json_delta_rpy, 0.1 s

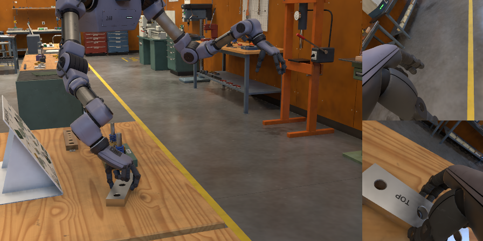R 521 -470 23, 0 0 -100, 83 55 0, 50, tips 15 15 124, 23 80 125, 5 80 125, -11 40 63, -27 38 57. L 592 425 293, 0 0 -100, -100 0 0, 96, tips 15 12 123, 26 -105 124, 5 -106 125, -16 -106 122, -40 -102 103. Base. Camera 1472 -1410 571, -58 77 -25, 80 60 -1

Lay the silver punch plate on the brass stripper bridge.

{"right": {"position": {"x": 0.7, "y": -0.3, "z": 4.8}, "grip": 0.36}}
